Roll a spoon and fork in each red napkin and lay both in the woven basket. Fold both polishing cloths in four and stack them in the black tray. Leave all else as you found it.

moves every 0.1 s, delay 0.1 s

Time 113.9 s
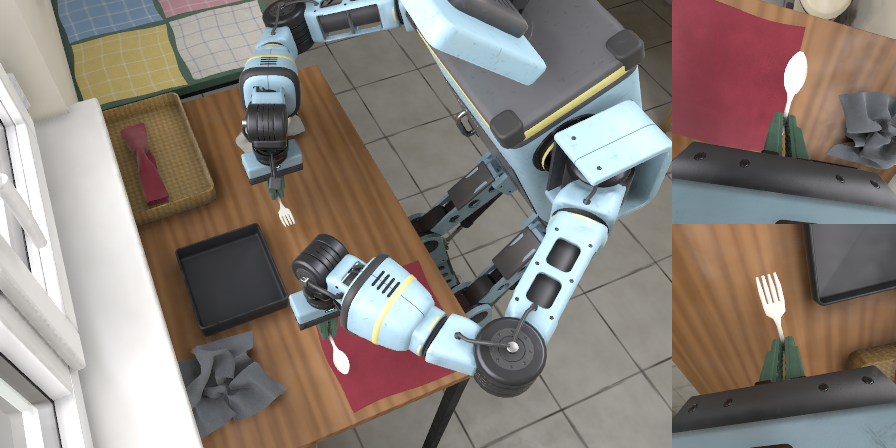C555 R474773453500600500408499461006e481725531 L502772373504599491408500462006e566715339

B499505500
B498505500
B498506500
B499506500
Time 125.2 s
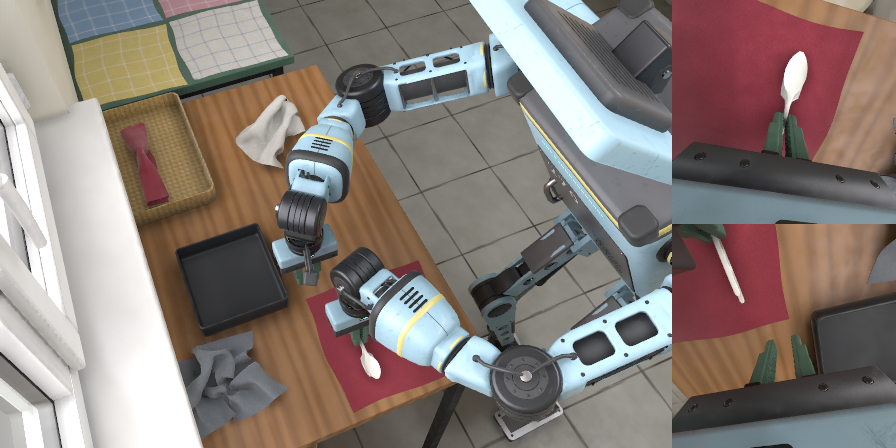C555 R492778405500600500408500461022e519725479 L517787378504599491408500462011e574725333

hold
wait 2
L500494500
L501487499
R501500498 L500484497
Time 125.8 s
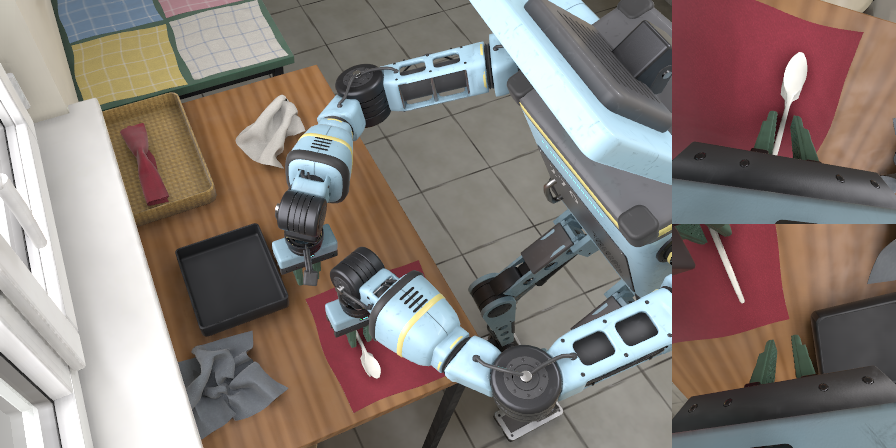C555 R492778405500600500408500461022e519725479 L517786378504599491408500462021e574724333

R502501495 L500487493e500490493
R505502485e500498487 L497492480502500501500
R509503476e501499480 L493497466505500502500
R512505470e502501474 L491499457507500503500
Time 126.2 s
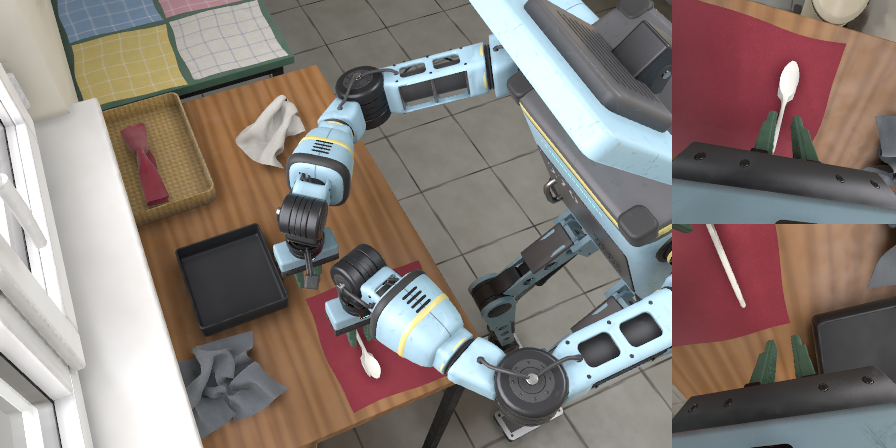C555 R493778402500600500408500462022e519725476 L517780374503600492408500462021e575721329

R512508470 L491501458506500503500
R508509478 L492504470504500502500
R505511488 L495509483
R503511495 L497511492
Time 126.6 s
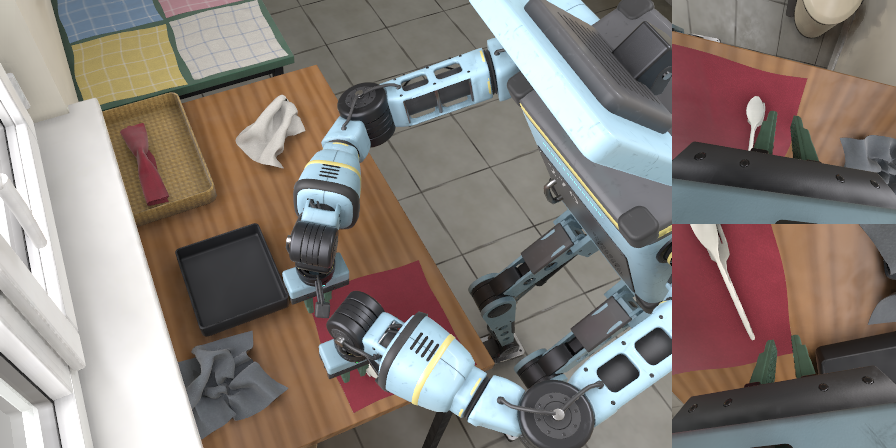C555 R497781391500600500408500461022e520726466 L513781357500600500408500462021e580721319

R501508497 L499510496
R500505498 L500506498
hold
hold
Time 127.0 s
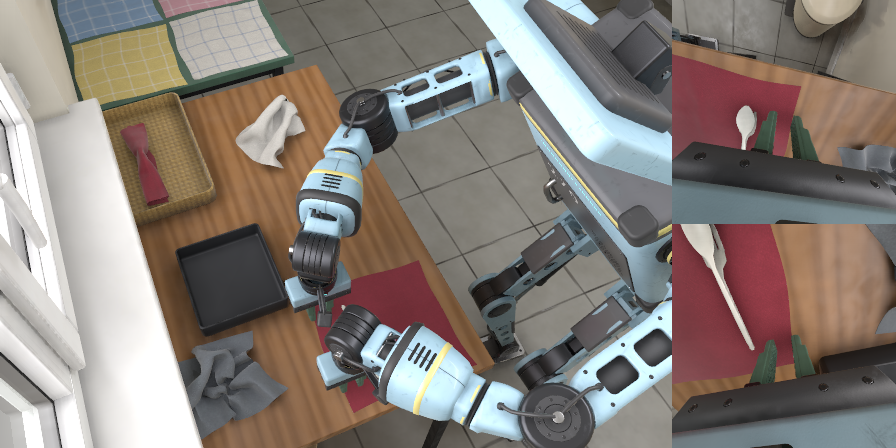C555 R498784389500600500408500461022e521727464 L512785355500600500408500462021e581723319

hold
hold
R501504501 L500505501
R501508501 L501509501
R501511500 L501511501
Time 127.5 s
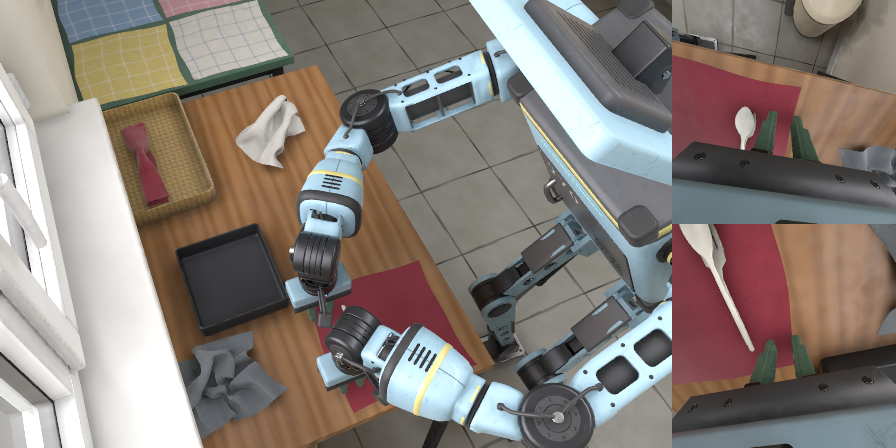C555 R498786389499600500408500461022e521728464 L512786355500600500408500462021e581724319

R500510500 L501510500
R500506500 L501506500
hold
R500502500500500499497
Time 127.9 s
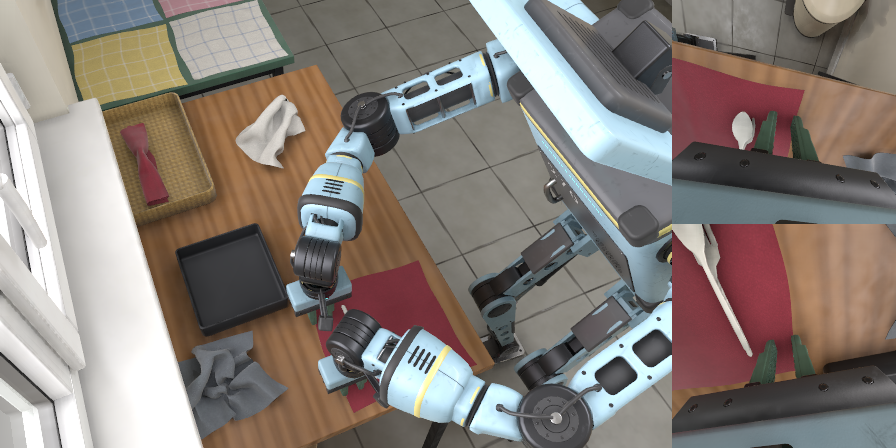C555 R498788389499600500408499461021e522729464 L513789355500600500408500462021e581726319

hold
hold
hold
R500502500500500500494 L500501500500500500492
hold
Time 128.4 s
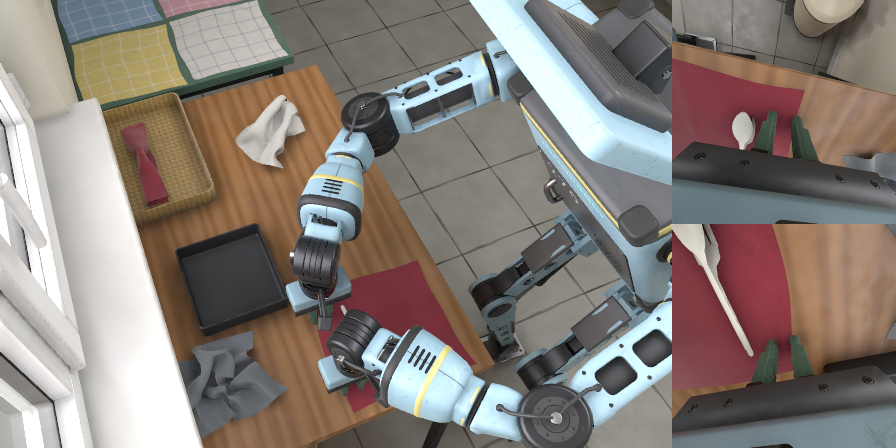C555 R498788389500600500408500461019e522729464 L513789355500600500408500462021e581726319

hold
hold
R501502501500500500495 L500501500500500499495
hold
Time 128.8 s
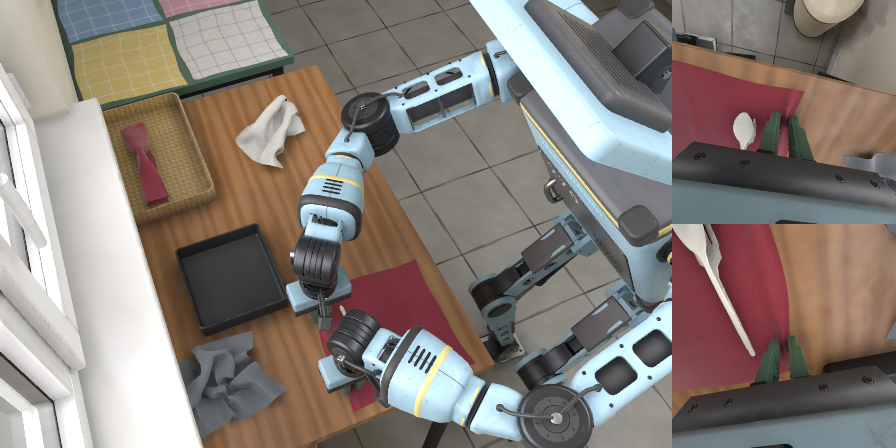C555 R498788389500600500408500461007e522729464 L513789355499600500408499462007e582726319

hold
hold
R500502500500500499495 L500501500500500500495
hold
hold
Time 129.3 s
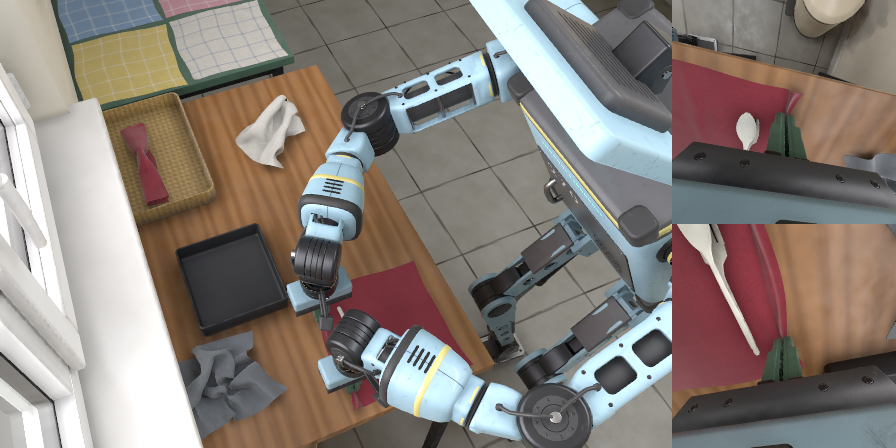C555 R498788389500600500408500461001e522730464 L513789355500600500408500462001e581726320

hold
R500502501
hold
hold
R500502500501500500500
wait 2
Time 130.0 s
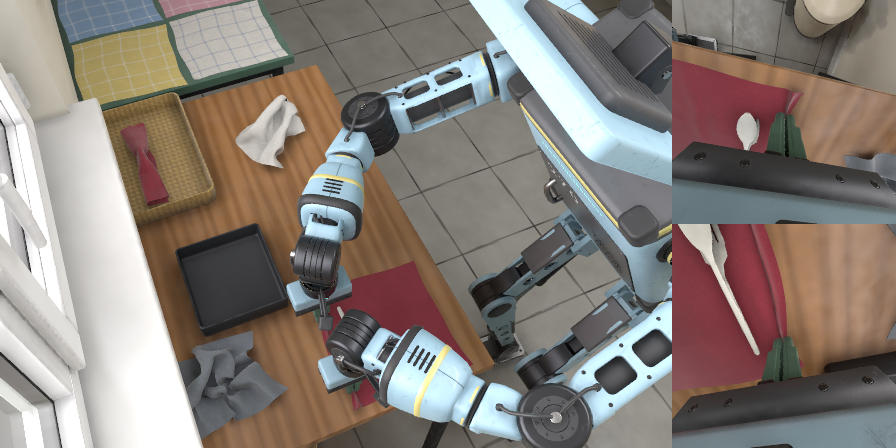C555 R498788389500600500408500461001e522730464 L513789355500600500408500462001e581726319

hold
hold
R500499501499500501500 L501498500500500502500
R501495501498500503500 L501495500499500503500
R502491501498500505500 L502491501498500505500
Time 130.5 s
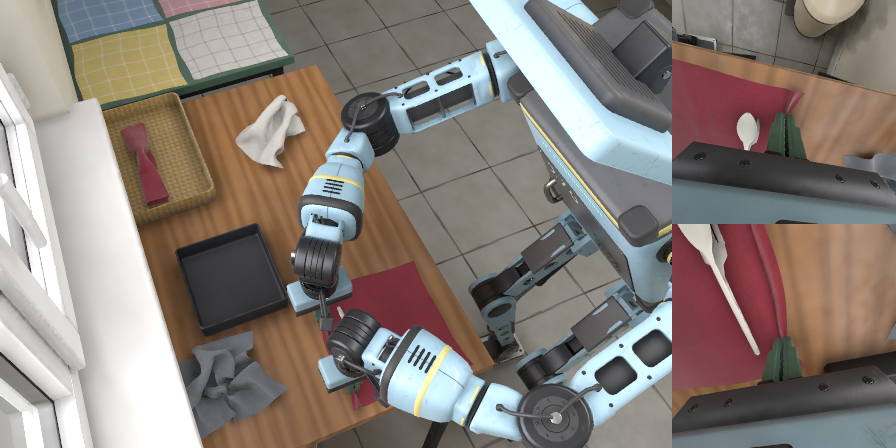C555 R498788389499600500408499461001e522730464 L513789355499600500408499462001e582726319

R503488502498500507500 L503488501497500506500
R505488502497500508500 L504488502497500508500
R506489502496500508500 L505490502496500509500
R507491504496500509500 L508492503496500509500
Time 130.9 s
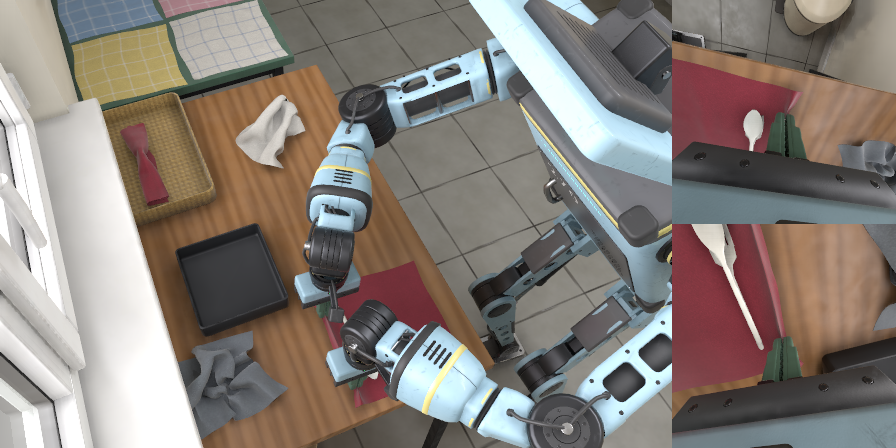C555 R500784390490599496409489461001e521729469 L514784356490599496408489462001e584724315

R509492504496500510500 L509492504496500510500e509494487
R510494504496500511500 L510494504495500511500
R510497505496501512500e499499514 L511497504495500511500
R512500505495501512500 L512500504495500512500
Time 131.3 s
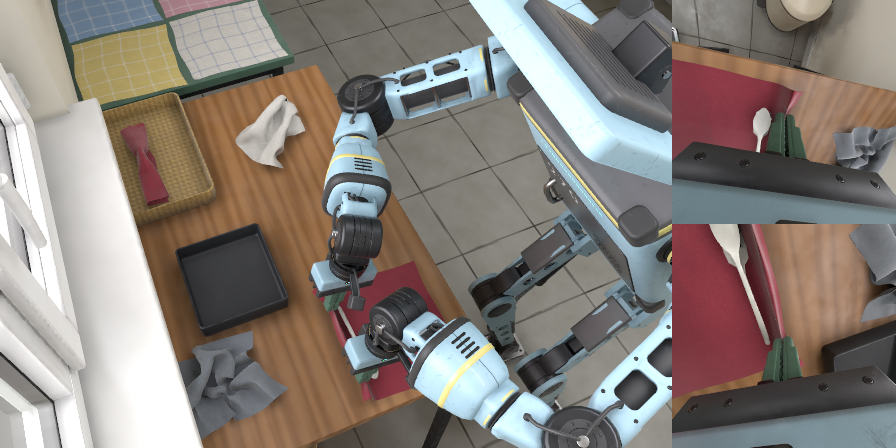C555 R503780391475596489411473462001e520729476 L518781357474596490411472463001e588722309

R512501505495500513500 L512501504494500513500
R513502506495500513500 L513502505494500513500
R512502506495500513500 L513503505494500513500
R512503505495500513500 L512504504495500513500
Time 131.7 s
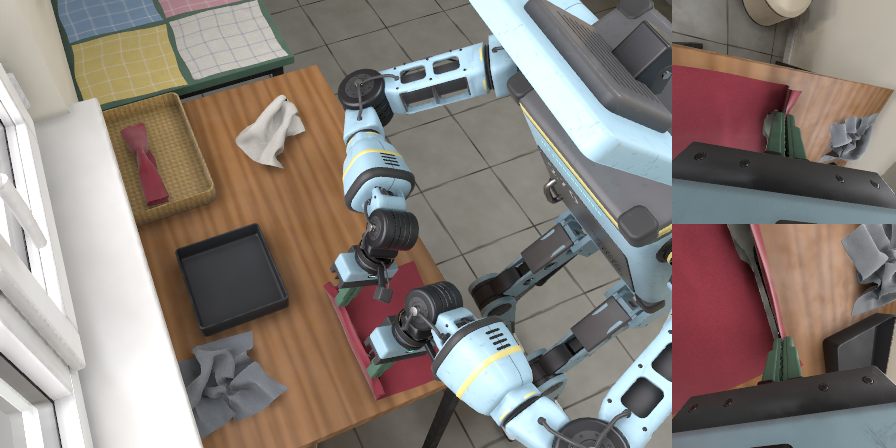C555 R509780394457589482418454466001e521730481 L523781359457588482418453466001e592725306

R510504505495500513500 L511505504495500512500
R510506505496500512500 L510506503495499511500
R509507504496500511500 L509506503495499511500
R507507503496500510500 L507507502495500509500
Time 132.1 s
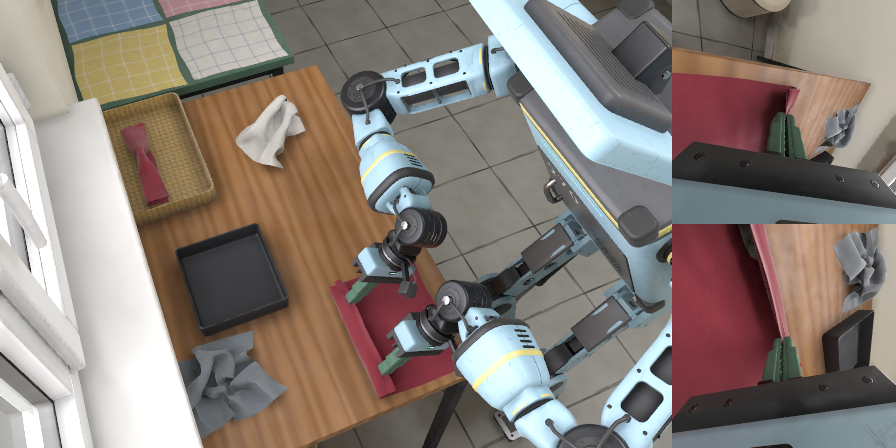C555 R513782396442578475429437470001e523735484 L528783361442578476428437470001e594729306

R505505503497500508500 L505505501496500507500
L503503501498500504500
hold
hold
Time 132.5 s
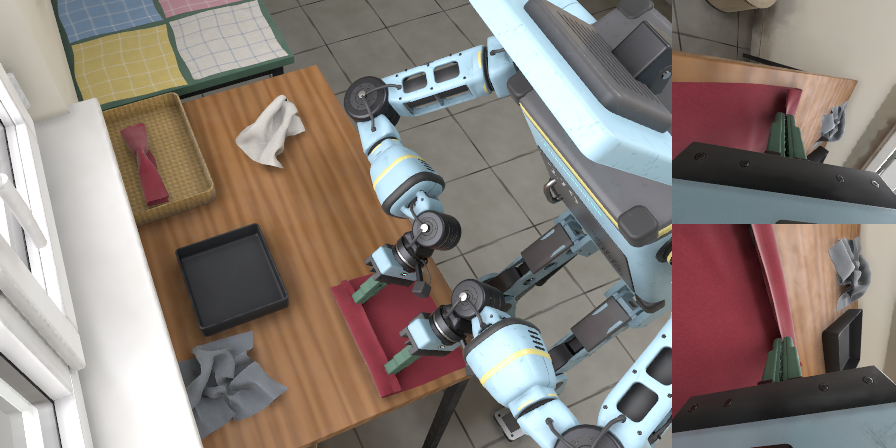C555 R516784397434569472436428473001e524738485 L530785362434570472436428473001e596733306

hold
hold
L500500499
hold
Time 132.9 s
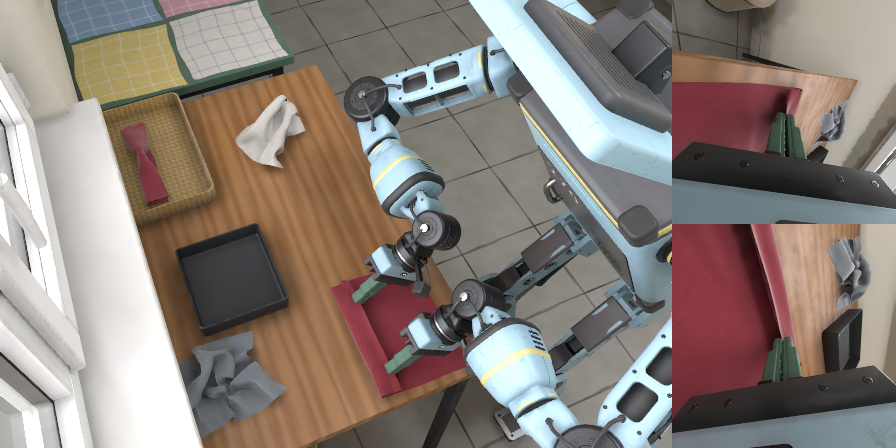C555 R516784397434570472436428473001e524738485 L530785362434570473436428473001e596733307

hold
R500500500500501500515 L500500499500500500514
R500500500500501500510 L500500499500500500510
hold
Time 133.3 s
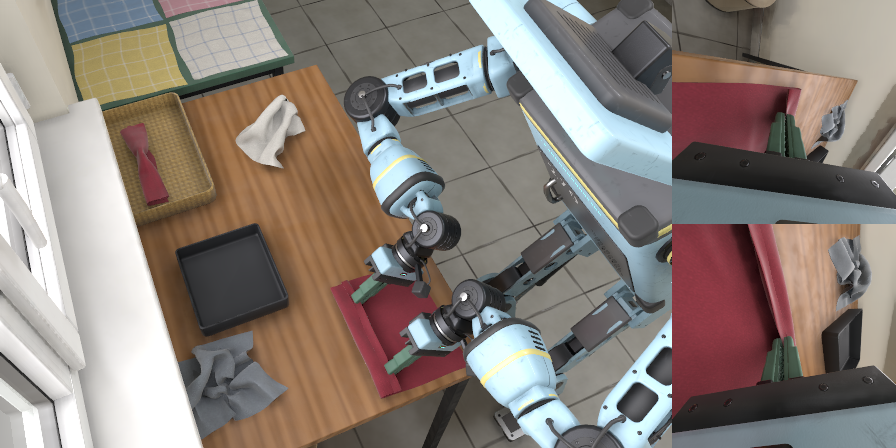C555 R516784397434570472436428473010e524738485 L530785362434570472436428473003e596733306

hold
L500500501
hold
hold
hold
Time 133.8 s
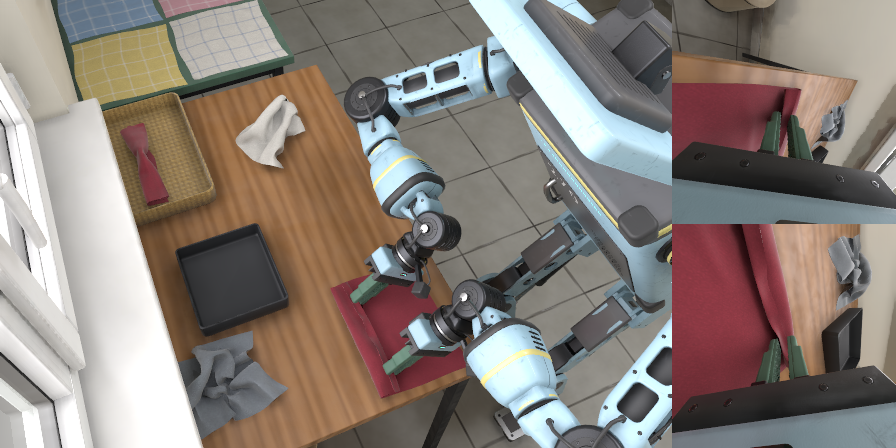C555 R516784397434570472436428473011e524738485 L530785362434570473436428473011e596733306

R502499501501500499500 L502498501501500499500
R505497502501500497503 L505497502501500497503
R506494503502500495500 L506495502502500495500
R506494504503500493500e496491501 L506494502503500493500
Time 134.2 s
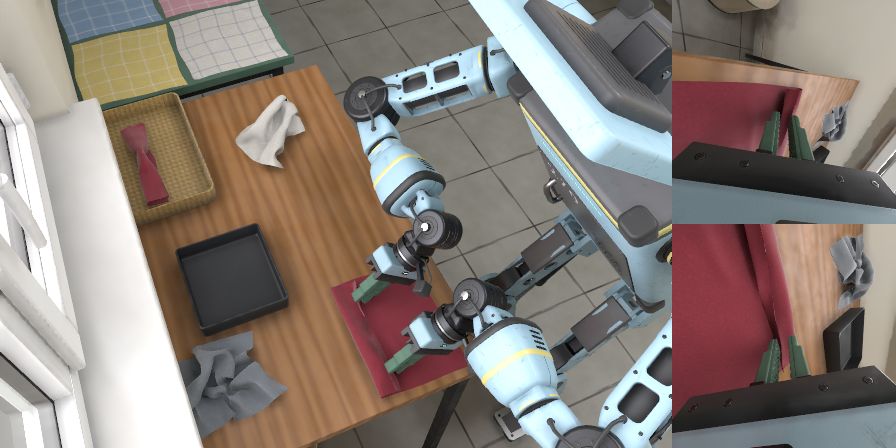C555 R517783397436572473434431472014e524738485 L531784363436572473434430472014e596732306

R503493503504500491500 L505492500503500491500
R500492503505500489504 L503492498504500489504
R497492504505500487500 L502492495506500486500e499485494
R496493506506500485500 L501492493507499485500e499484494
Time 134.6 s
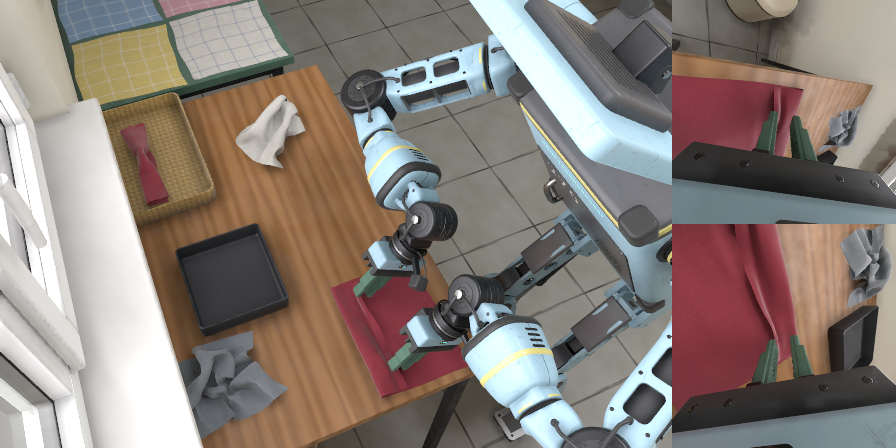C555 R518780399447582478425443468018e522734485 L533781362447582478424442469018e595729305

R494495506507500484500 L499495492507499484500
R491498504507500483500 L497498491507500483500
R487500502506500483500 L493500489507501483500
R484501501506499483503 L490501487507500484503
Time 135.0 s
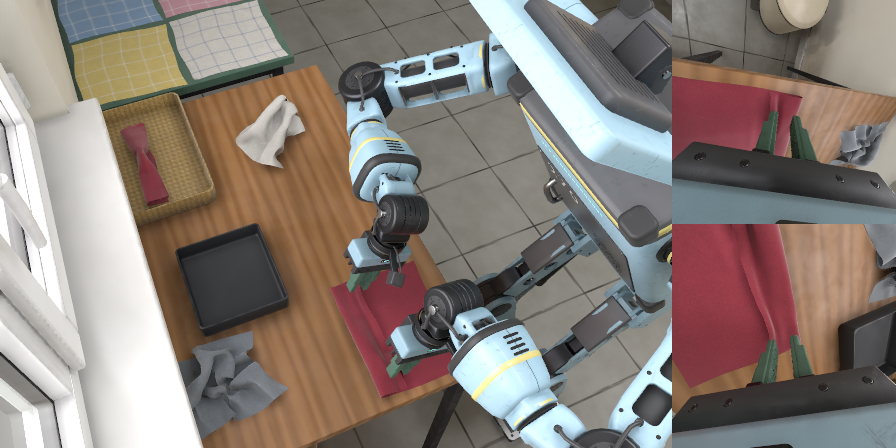C555 R515779401468594487413466464018e521730485 L532779358468594487413466464018e595724303

R485502500505499485500 L490502488506500486500
R488502500504500489500 L492502490505500489500
R493501500 L495501495
R497500500501500499500
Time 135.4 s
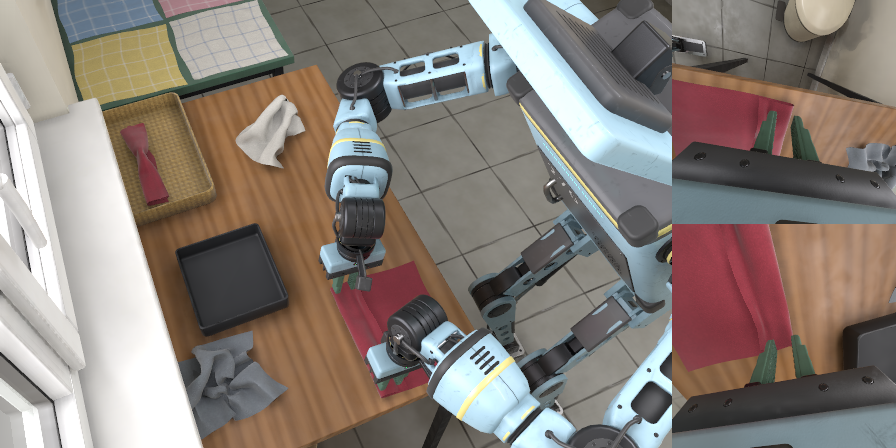C555 R509779401487599494409486462021e520728483 L529780354487599495409486462021e593722304

L500500500500500500500
R500500500 L500500500
hold
hold
R495506500502500495500 L496505499502500495500
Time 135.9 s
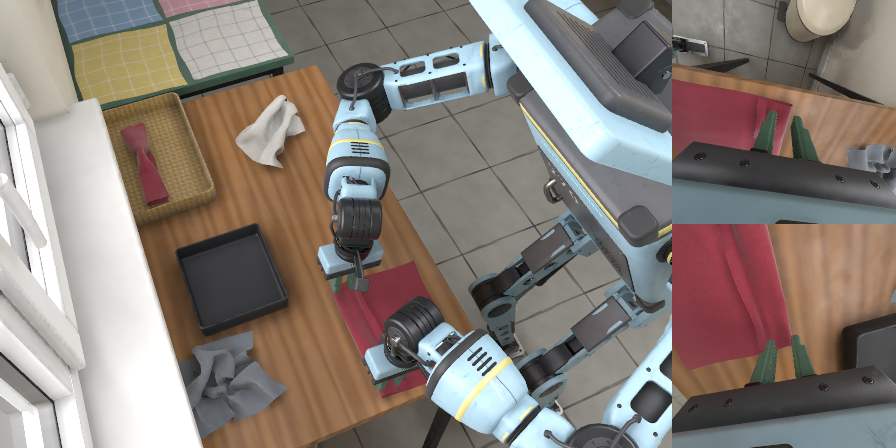C555 R509779401487599495409486462021e520728482 L528780354487599495409486462021e593722304

R491512499504500490500 L492511499504500491500
R492517498504500491500 L493517499504500491500
R496518499502500495500 L497518499502500495500
R500516500501500498500 L500515499501500498500
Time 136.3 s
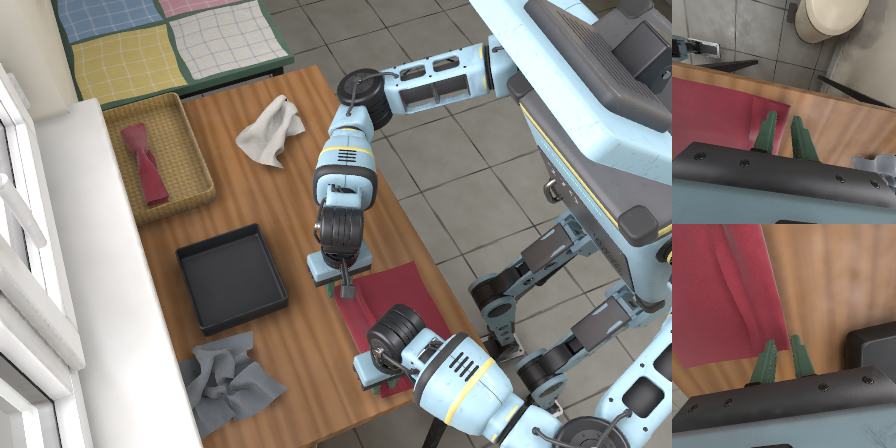C555 R506784400497600499408497461021e520729478 L526784353497600499408497461021e590724308

R501511500500500499500 L500511500501500499500
R500506500500500499500 L500507500500500499500
R499502500
hold
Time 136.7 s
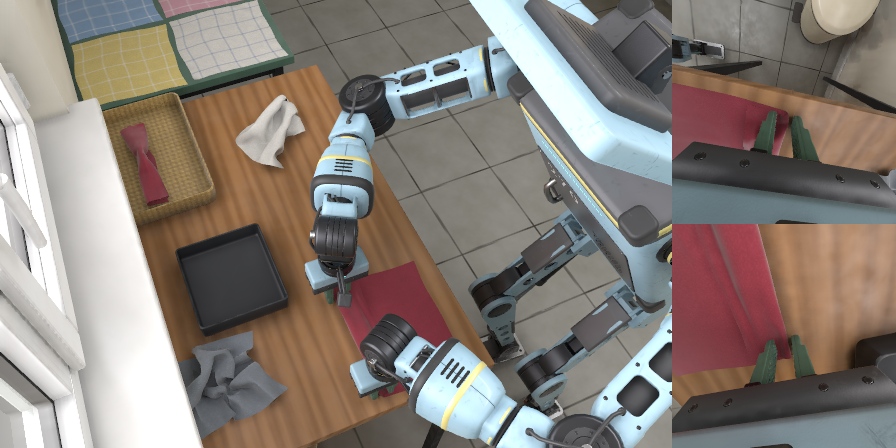C555 R506788400500600500408500461021e521731477 L526789353500600500408500461021e590726309

hold
hold
R500501500500500500493 L500501500500500500493
R501501500500500500487 L501501500500500500487
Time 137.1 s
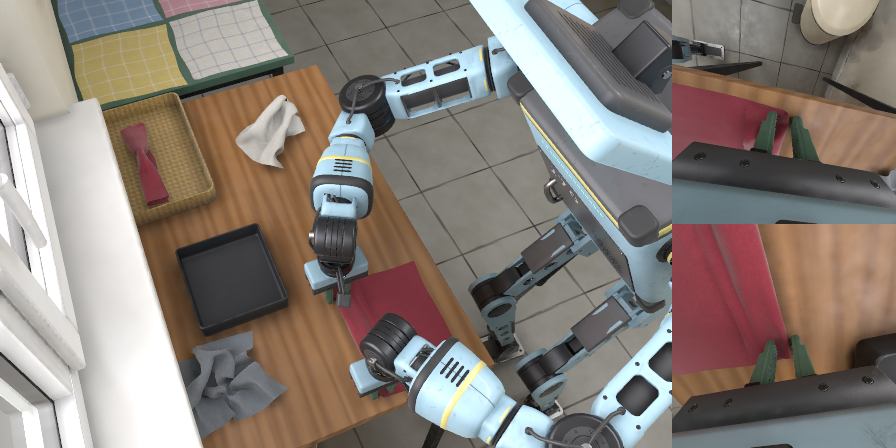C555 R506788400500600500408500461021e521731477 L526789353500600500408500461021e590726309

R501501501 L501501501
R501501501500500500495 L501501500500500500495
R502501501 L502501500
L502501500
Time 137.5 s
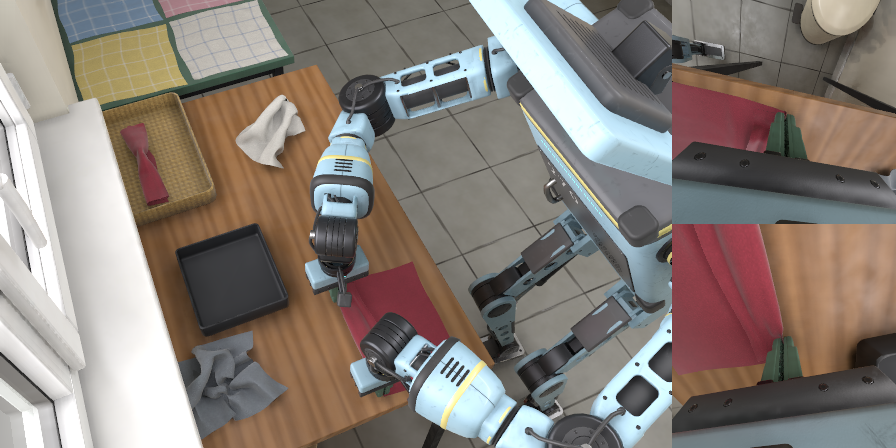C555 R506788400500600500408500461002e521731478 L526789353500600500408500462002e590726309

hold
hold
hold
hold
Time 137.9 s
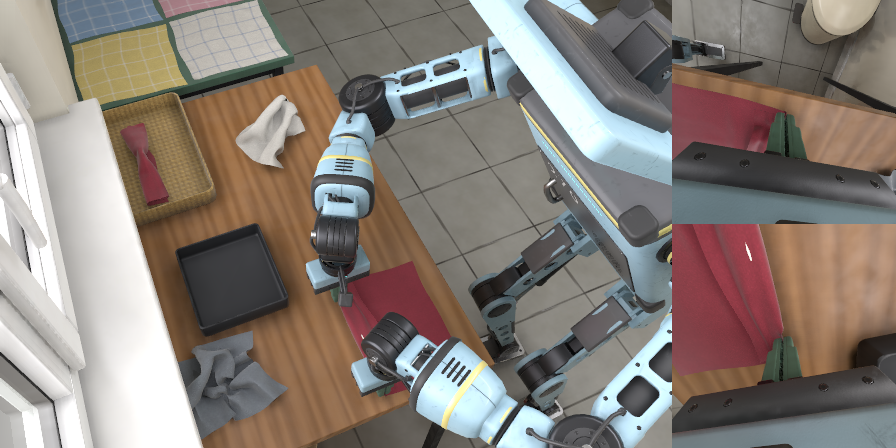C555 R507788400500600500408500461001e521731478 L527789354500600500408500462002e590726309

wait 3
R501499501499500502500 L501499500499500502500
R501496502498500505500 L501496500498500505500e503496495
R502493502497500508500 L501492500497500508500e505493492
R503491502496500511500 L502490500495500511500
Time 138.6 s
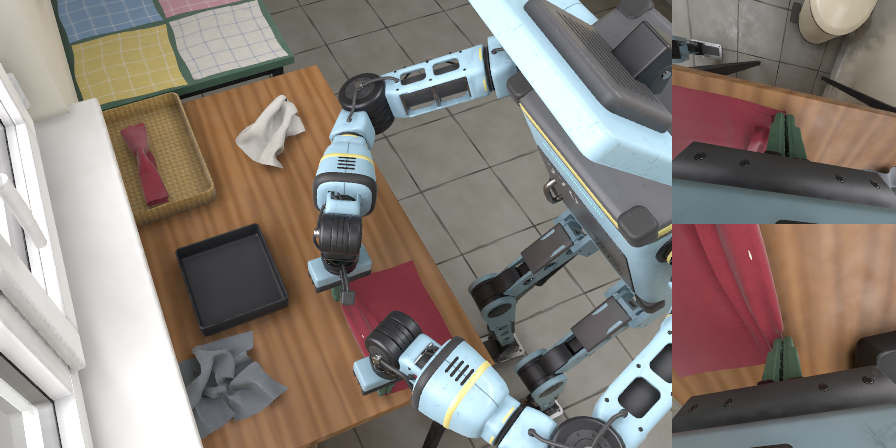C555 R507787401497600498408496461001e521731479 L527788354497600499408496462002e591726308

R504490502495500513500e498494514 L503490500494500513500
R504490502494500515500 L504490501494500515500
R505490502494500516500 L506491502493500516500
R507493503494500516500 L508493503493500516500
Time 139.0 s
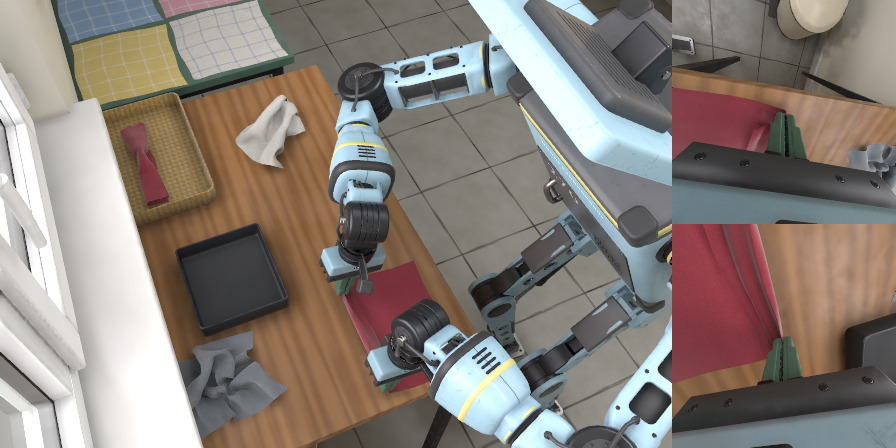C555 R508783402478597491411476462001e520729485 L528784354478597491410476463002e594724303

R509494504493500517500 L509495503493500516500
R510495504493500517500 L510496504493500516500
R510497504493501517500 L510497504493500517500
R510499505494501516500 L510499504493500516500
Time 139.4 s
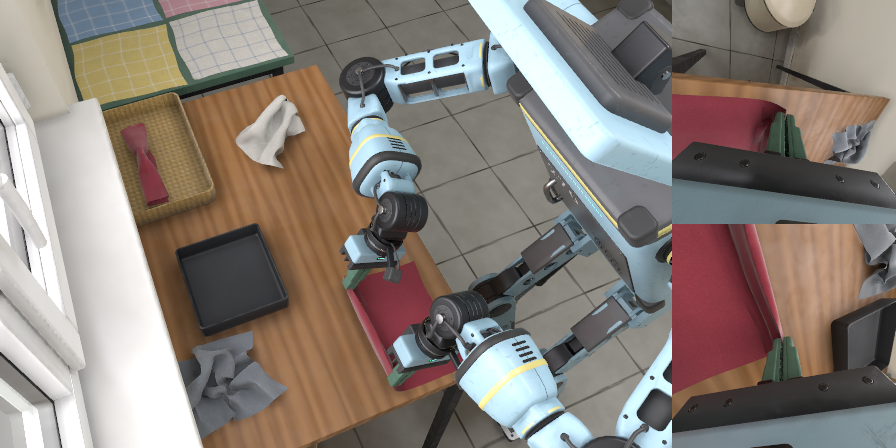C555 R512780403455587481420451466001e522731490 L532781355455587481419451466002e598725301

R510500505494500516500 L510500504493500516500e504509501
R509501504494500515500 L509501504494500515500e503509502
R508502503495500512500 L508502503495500512500
R506502502497500508500 L506502502496500508500
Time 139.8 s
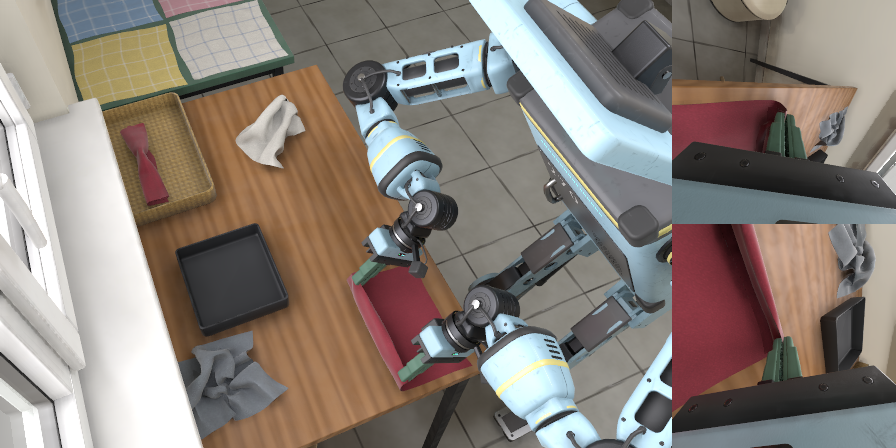C555 R516780405436572473434430472001e524736493 L536781357436572474434431472002e601729301

R503501501498500505500 L503501501498500505500
L500501500499499502500
hold
L500500500
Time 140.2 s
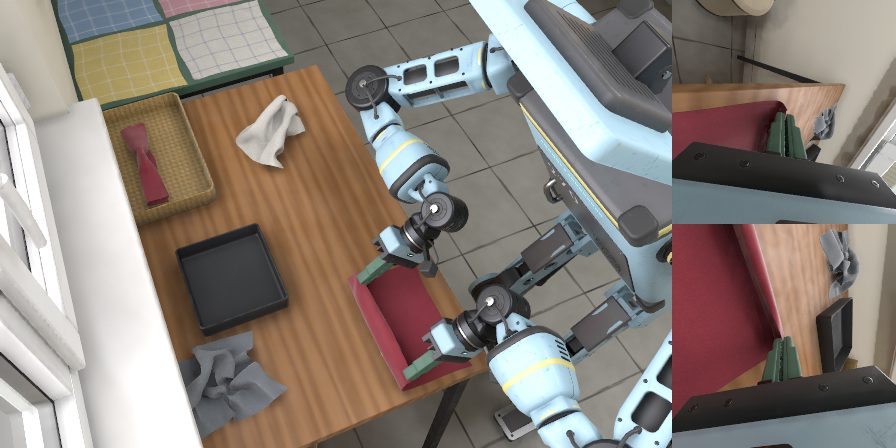C555 R518781405430565470440424475001e525738493 L538781358430565471440424474002e601732302

hold
hold
R501501501499500502500 L502501500499500502500
R503502502498500504500 L504502501498500504500
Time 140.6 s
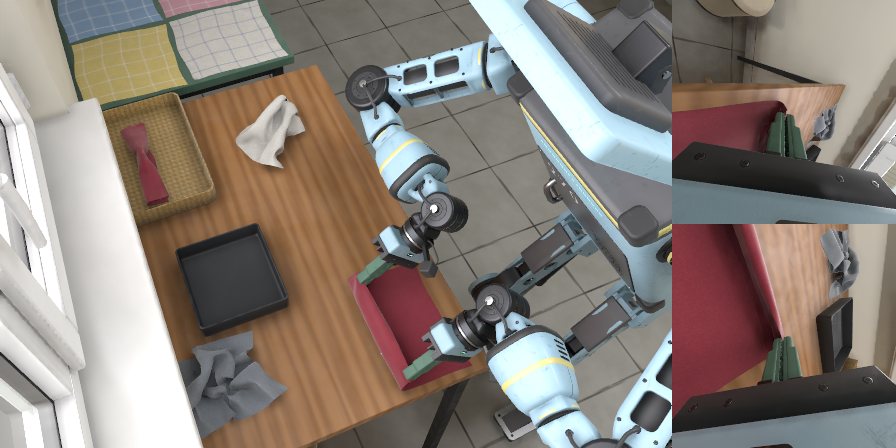C555 R518781405430565470440424475001e525738493 L538781358430565471440424475002e601732302

R506503503498500506500 L506504502497500506500
R507504503498500507500e503506498 L507504503497500507500
R508505503498500506500e503505498 L507505503498500506500
R507505503 L507505503
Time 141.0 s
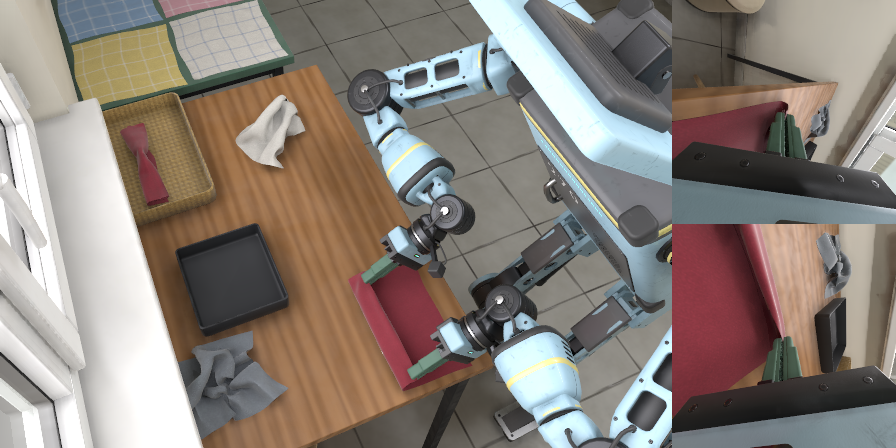C555 R521782407425558468447418477001e526740493 L540783359425558469447418478002e602735303

R506505503500500500500 L506505502500500500500
R505505502501500498500 L506505502500500498500
R504503502501500497500 L504504501501500497500
R503502501501500497500 L503502501501500497500
